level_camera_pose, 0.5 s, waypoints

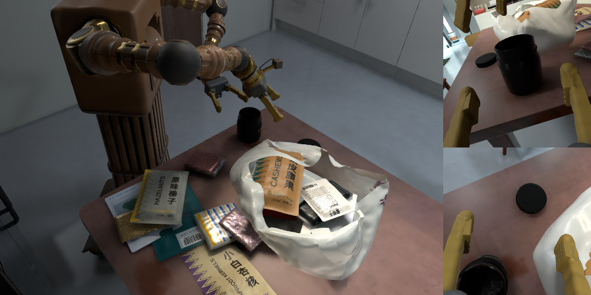R 170 638 904, 62 78 -2, -4 0 -100, 100. L 36 707 1025, 54 14 -83, -84 0 -55, 100. Camera 787, 0 67 74, 100 0 0
R543660476562578498496500400100 L509677506554514417416500445100

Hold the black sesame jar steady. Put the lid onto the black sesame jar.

R565667468557580481470500405100
